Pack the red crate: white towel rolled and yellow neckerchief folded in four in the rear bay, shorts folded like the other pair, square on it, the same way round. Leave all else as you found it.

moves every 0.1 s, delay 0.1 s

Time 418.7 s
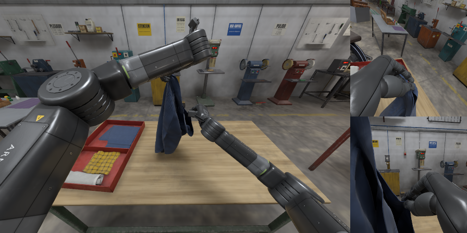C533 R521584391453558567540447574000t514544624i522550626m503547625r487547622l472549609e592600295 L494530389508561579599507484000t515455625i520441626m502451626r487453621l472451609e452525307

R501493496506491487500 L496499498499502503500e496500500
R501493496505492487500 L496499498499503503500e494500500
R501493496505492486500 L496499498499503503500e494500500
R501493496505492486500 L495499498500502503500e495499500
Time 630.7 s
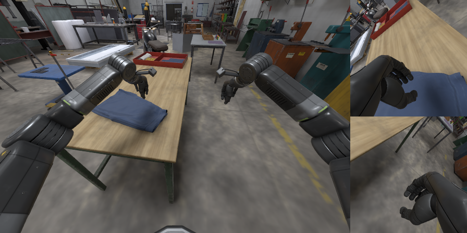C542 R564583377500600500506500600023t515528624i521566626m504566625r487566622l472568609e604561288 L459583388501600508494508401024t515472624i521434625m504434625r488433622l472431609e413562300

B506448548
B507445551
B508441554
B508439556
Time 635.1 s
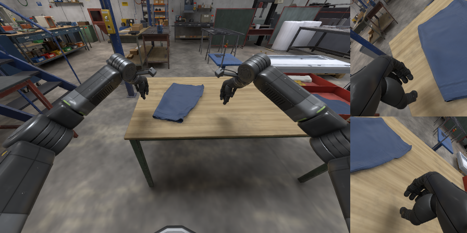C542 R560585376498600499506501600026t515526624i521567625m504567625r487568622l473570609e604561291 L460584388502600507493507400027t515474624i521432625m504432625r488432622l472430609e413562299

R464511498498502505500t500486500i500514500m500514500r500513500l500514500 L507512496496504496500t500514500i500487500m500487500r500487500l500488500
R464511497498502505500r500510500 L507511495496504496500l500491500
R464511497498502505500 L508511495495505496500i500496500
R464511498498502505500 L508511495495505496500
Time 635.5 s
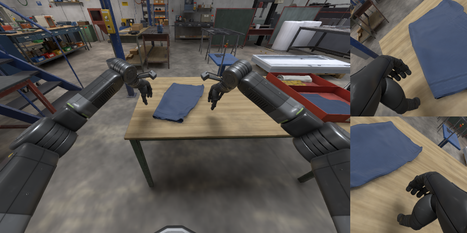C542 R548589375492600497508504600054t515513624i521581625m504582625r487582622l472585609e598565294 L463589386507600501488502401055t515488624i521419625m504418625r488418622l472416609e414565298

R464512498498502505500e481505509 L508512495495504496500
R465512497499502505500 L509512495496504496500
R465511497499501505500 L509512495496504496500
R465512497498501505500 L508511495496505496500
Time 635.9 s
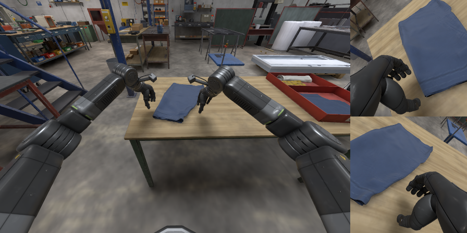C542 R531595375484599494511507599056t515511624i521583625m504583625r487584622l473585609e591567298 L467595384513599493481495402058t515490624i521417625m504417625r488417622l472414609e416567299

R465512498498502505500 L508511495495504496500
R465512498498502505500 L508512495495504496500
R465512498498502505500 L509512495495504496500
R466511497498502505500 L508511495495504496500
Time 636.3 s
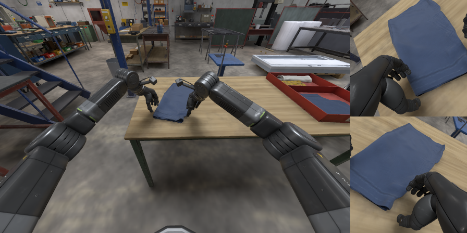C542 R518600374478597492512511599056t515511624i521583625m504583625r487584622l473585609e582571301 L471600382517597486476490404058t515490624i521417625m504417625r488417622l472414609e418570299

R467512497499502505500 L508511495496504496500
R479513498e487506502 L505514496498503497500
R491516498500500502500e496506500 L502516498
R500516499 L500516499
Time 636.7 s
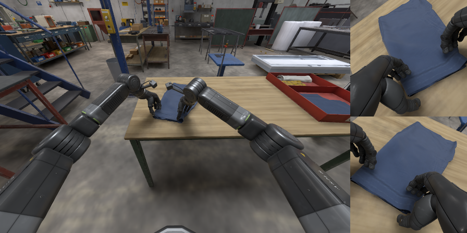C542 R506606373472596491514514598057t515511624i521583625m504583625r487584622l473585609e575574302 L474606381522595479470487406058t515490624i521417625m504417625r488417622l472414609e421573299

R502516499 L500515499
R501511499 L501512499
R500506499 L501506499
R500502499 L500503499
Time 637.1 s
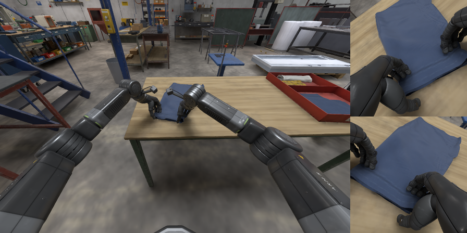C542 R506612373471595490513514598056t515511624i521583625m504583625r487584622l473585609e575577301 L474612381522595479470487406058t515490624i521417625m504417625r488417622l472414609e421576298

R501502498 L500503497
R503502492500499500500 L502502490499498500500
R506501485500497500500 L505501481499497500500m500500501r499500500
R508501481499496500500r500499500 L507501475499496500500e483507491
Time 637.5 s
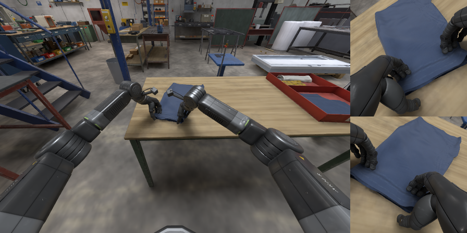C542 R506612372471595491512513598057t515511624i521583625m504583625r488584622l473585609e576577301 L474612379522595480471487405058t515490624i521417625m504417625r488416621l472414609e420577298

R508501479499496500500 L507501473499496500500
R508501479499496500500 L507501474499496500500
R508501480499496500500 L507501475499496500500
R508501480499496500500 L507501474499496500500
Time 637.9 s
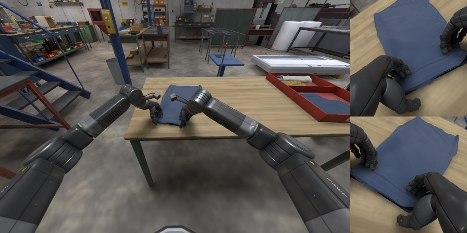C542 R509613365472595489507513599057t515511624i521583625m504583625r488584622l473585609e583579298 L477613370523596482476487404058t515490624i521417625m504417626r488416621l472414609e413580295

R508501480499496500500 L507501474499496500500r499502500
R508501479499496500500 L507501474499496500500
R508501479499496500500 L507501474499496500500
R508501479499496500500r500498500 L507501475498496500500m500501500
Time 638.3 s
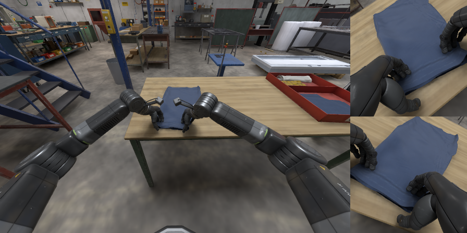C542 R512613357473595488501513599057t515511624i521583625m504583625r488584622l473585609e589581295 L480613360524596483482488402058t515490624i521417625m504417626r487416621l472414609e409583291

R508501480499496500500 L507501475498496500500
R508501480499495500500m499500500 L507501475499496500500
R508501479499495500500e515499492 L507501474499496500500
R508501479499496500500 L507501474499496500500r500502501
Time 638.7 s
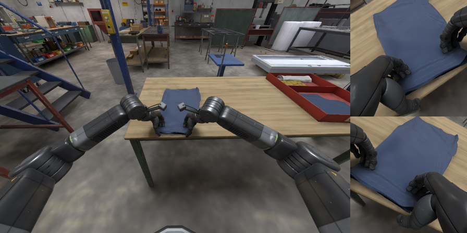C542 R515613350474595486495513599057t515511624i521583625m504583625r488583622l473585609e595582292 L483613351525596485487488402058t515490624i521417625m504417625r487416621l472414609e406585289

R508500479499496500500r499499500 L507501474499496500500e496502497
R508501480499496500500 L507501474499496500500m500501499
R507501481499496500500 L507501476498496500500r500502500
R505501487 L505501484
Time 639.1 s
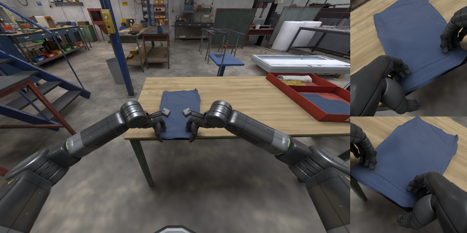C542 R518612343474595485490513599057t515511624i521583625m504583625r487583622l473585609e601582288 L485612343526596486492488401058t515490624i521417625m504417625r487416622l472414609e404586287

L502501492
Lm500500501
R500501498 Lr500501500
Rm500499500 Lm500500501
Rr500499500
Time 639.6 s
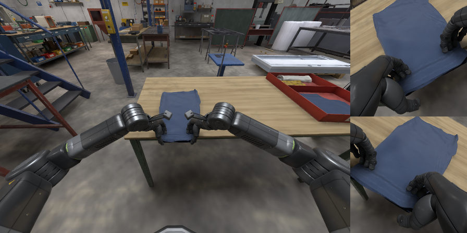C542 R519612340474595485488513598057t515511624i521583625m504583625r487583622l473585609e603582287 L486612339526595486494487401058t515490624i521417625m504418625r488417622l472414609e404587287

Rm501499501 Lm500499500
hold
R500499498502500500500 L500500498502500500500r500501500
R499497497506500500500r501500500 L500498496506500500500
R499496496509500500500 L499496496509499500500
R499495496510500500500 L499495496510499500500
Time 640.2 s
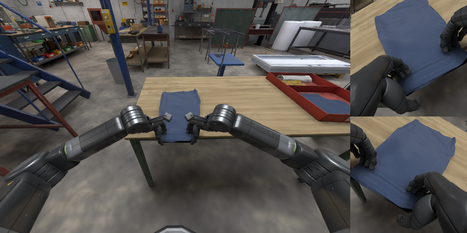C542 R519612340474596490488507599057t515511624i521583625m504582626r488583621l473585609e604582286 L486612338526596491494492400058t515490624i521417625m504417625r488417622l472414609e403587286

R500497496512500500500m500501499r499501500 L499497496512500500500r500499500
R499501496515500500500 L500501496515500501500r500499500
R499504496516500501500 L500504496517500501500
R499505496517500501500 L499505496518500500500
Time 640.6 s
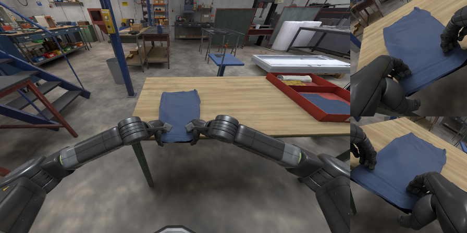C542 R519612339475596508488489599057t515511624i521583625m505583625r487584621l473585609e606584283 L486612338525596509495511401058t515490624i521417625m504417625r488417622l472414609e401589283

R500505496517500501500 L499505496517500500500
R499505496518500500500e506513485 L499505496517500500500e493511486
R499505497518500500500 L500505496517500501500
R499505497518500501500 L499505497518500501500
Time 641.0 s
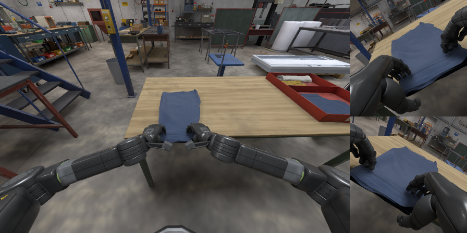C542 R519614339474592527488469594057t515511624i521583625m505583625r487584621l473585609e609590277 L486614338525592529495531405058t515490624i521417625m504417625r488417622l472414609e398594278

R500506497518500501500 L499506498518500500500
R499506498519500501500 L499506499519500500500
R499506500520500500500 L499506499520500500500
R499506500520500501500e498519483 L499506500520500501500e499516483
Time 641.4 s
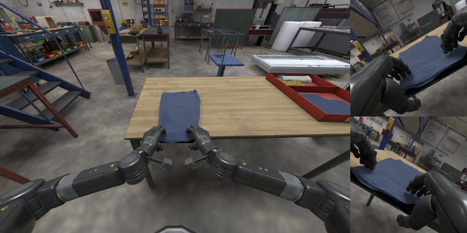C542 R518616339472580553489443581057t515511624i521583625m505583625r487584621l473585609e610598270 L485616338524581554494557418058t515490624i521417625m504417625r488417622l472414609e396601271

R499506500520500501500e497518483 L499506500520500501500e500515484
R499507500520500501500e495519482 L499506500521500501500e502515484
R499505500519500500500e494518484 L499505500519500500500e503514485
R500502499517500500500e494515487 L500503500517500500500e504511489
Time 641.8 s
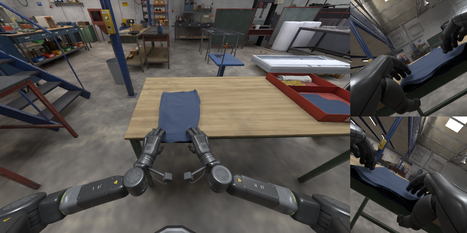C542 R518619340472563572489423563057t515511624i521583625m505583625r487584621l473585609e609605263 L485619339523563574493577437058t515490624i521417625m504417625r488417622l472414609e396607264

R500500499516500501500 L500501500515500500500
R500501500515500501500 L500500500515500500500
R500501500515500500500 L500500500516500500500
R500500500515500500500 L500501500515500501500
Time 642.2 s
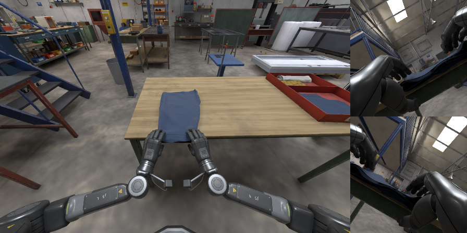C542 R518619341471546584490411545057t515511624i521583625m505583625r487584621l473585609e607611258 L485619340523546586493589455058t515490624i521417625m504417625r488417622l472414609e398611260

R500500499511500500500 L500501499510500501500
L500500499505500500500
hold
hold
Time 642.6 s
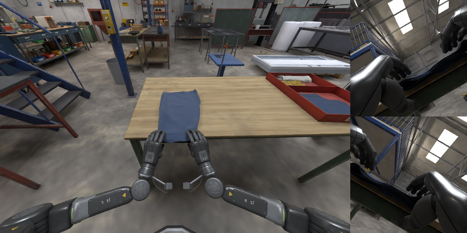C542 R518619341471535589490406534057t515511624i521583625m505583625r487584621l473585609e605613257 L485619340523535591492594466058t515490624i521417625m504417625r488417622l472414609e399613259

hold
hold
R500499500
R500500500 L499499501
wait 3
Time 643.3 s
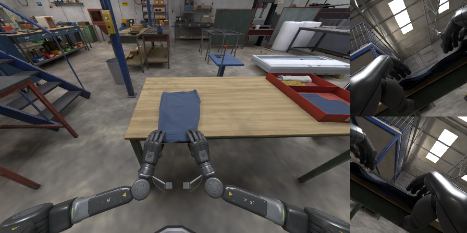C542 R518619341471535589490406534057t515511624i521583625m505583625r487584621l473585609e605613257 L485619341523535591492594466058t515490624i521417625m504417625r488417622l472414609e399613259

R500499500t500505500i500495500m499496500r500495500l500496500 Lt500495501i500505500m500505500r500504500l500503500
Rm499495500 L500499500t500494501r500505500l500504500
R500498501t500505500i500495500m500495500r500495500l500496500 Li500505500m500505500r500505500l500504500
R500498501t500504500i500495500m500495500r500495500l500496500 Lt500496500i500505500m500505500r500505500l500504500
Rt500504500i500495500m500495500r500495500l500496500 L500499501t500496500i500505500m500505500r500505500l500504500
